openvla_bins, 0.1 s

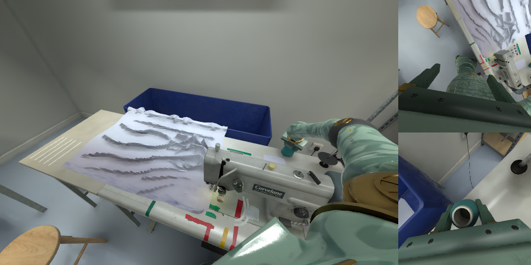R 543 82 816, 38 43 82, 62 53 -58, 50. L -248 -85 66, -5 68 74, 88 -32 35, 110. Base. Head -28 42. Camera 673, 0 -74 -67

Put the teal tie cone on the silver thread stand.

128 117 120 128 128 128 101 128 128 128 128 128 128 255 128 128 128 128 128
